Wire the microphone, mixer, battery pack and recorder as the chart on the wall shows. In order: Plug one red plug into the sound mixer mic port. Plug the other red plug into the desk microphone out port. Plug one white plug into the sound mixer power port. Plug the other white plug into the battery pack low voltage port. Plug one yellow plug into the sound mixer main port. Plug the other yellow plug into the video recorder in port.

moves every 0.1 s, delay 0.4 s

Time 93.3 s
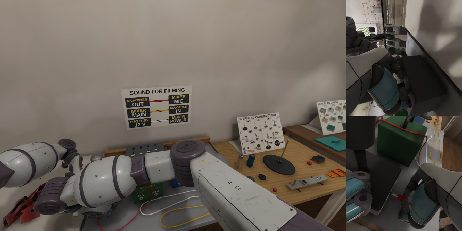C524 R421656346480597511595517526000t524542633i527570636m509556579e513576339 L407642374580557519476500597012t524465633i526419635m509446593e369568290 E486524

R497501510 Li499495504
R497502511
R497503509499500500500
R497502511
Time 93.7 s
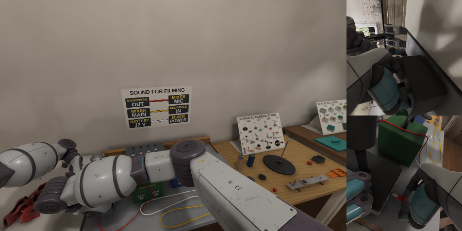C524 R421656346480597511595517526000t524542633i527570636m509556579e513575339 L407642374579557520476500597012t524465633i526419635m509446593e369568290 E486524

R496503513 Lt502501501i499494503
R496503514500501500500
R496503514t504520489i504481488
R496503512
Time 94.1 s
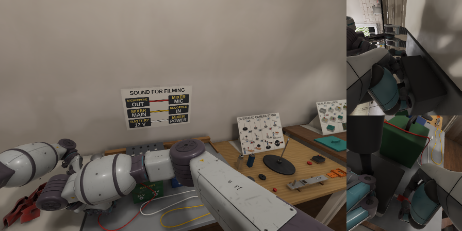C524 R421656348480597510595517526000t523543633i527570636m509556579e513575340 L406642374579557520476500597012t524465633i526420635m509446593e369568290 E486524

R497503511 Li499494503
R497503510
Lt502501500i499493503
hold
